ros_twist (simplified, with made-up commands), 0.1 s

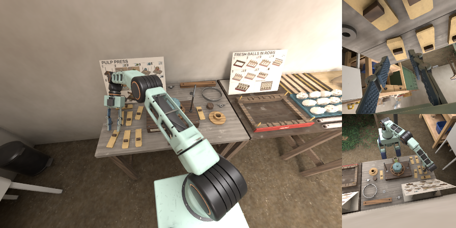R 448 375 55, -67 21 -72, -30 -95 0, 46. Base. Camera -5 121 668, 62 -12 -78, -19 -98 0

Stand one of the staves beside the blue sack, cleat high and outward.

twist: {linear: {x: 0.005, y: -0.001, z: -0.073}, angular: {x: 0.00, y: 0.00, z: 0.00}}
gripper: {position: 0.046}
cmd_vel: {linear: {x: 0.000, y: 0.000}, angular: {z: 0.00}}
